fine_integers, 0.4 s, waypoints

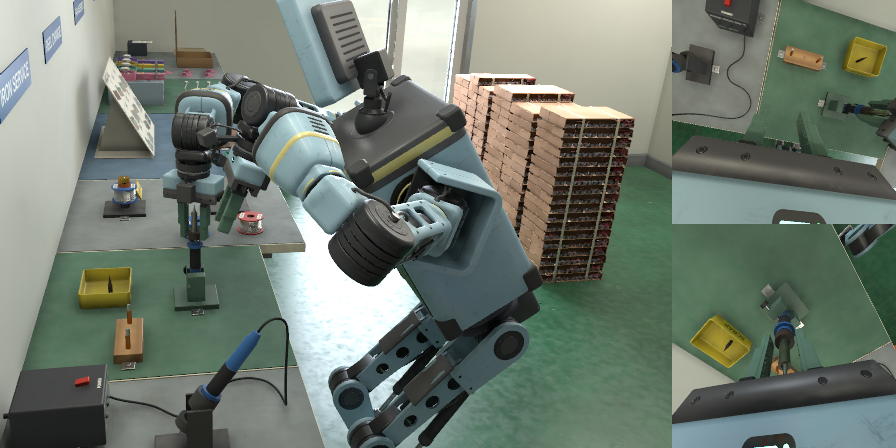R 508 43 156, 0 0 -100, -88 48 0, 32. L 467 255 264, 36 0 -93, 1 -100 0, 38. Base. Camera 567 1409 728, -23 -90 -37, -97 23 6
50794,4343,15552,-16045,26932,26,3163,46735,25467,26399,30869,183,5726,3843,0,0,0

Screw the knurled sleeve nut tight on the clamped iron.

50768,4303,15470,-26224,17219,39,3163,46733,25437,26394,30870,183,5724,3843,3,10,0
